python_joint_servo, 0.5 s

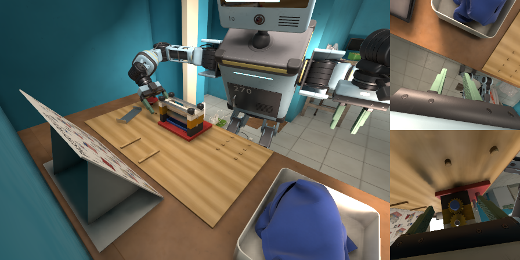R joints 133 96 -104 118 -46 62 107, 404 -342 72, 13 76 -64, -98 18 0, 104. L joints 148 71 -85 123 -69 107 -123, 399 333 196, 0 0 -100, 2 -100 0, 39. Torso joints 264. Base. Camera 999 197 470, -72 -42 -55, -52 85 2
right.servo_j([2.319, 1.677, -1.822, 2.057, -0.808, 1.077, 1.867])
right.gripper.move(0.104)
left.servo_j([2.587, 1.239, -1.490, 2.150, -1.202, 1.875, -2.152])
left.gripper.move(0.039)
torso.move(0.264)
base.move(0.000, 0.000, 0.000)

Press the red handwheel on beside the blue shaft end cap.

right.servo_j([2.341, 1.694, -1.760, 2.039, -0.831, 1.176, 1.899])
